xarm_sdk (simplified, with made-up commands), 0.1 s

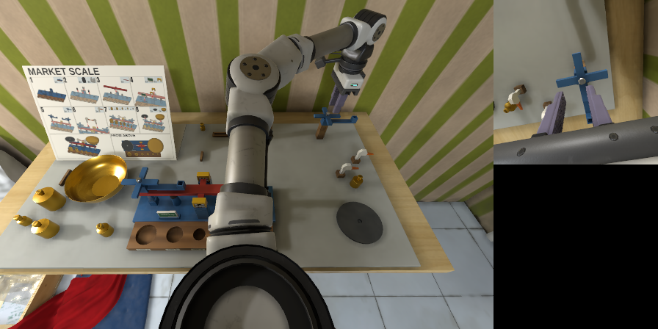R 814 -288 167, -1 1 -100, 100 1 -1, 32. Base. Head 0 52. Camera 245 0 586, 61 0 -79, 0 -100 0
arm.set_servo_cartesian([814.3, -288.4, 166.8, -179.4, -0.7, 90.7])
arm.set_gripper_position(244)
base.move(0.0, 0.0, 0.0)
head.move(-0.1, 52.1)

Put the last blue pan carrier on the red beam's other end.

arm.set_servo_cartesian([825.5, -305.2, 160.3, -179.9, -0.6, 90.7])
base.move(0.0, 0.1, 0.0)
head.move(-0.2, 52.1)
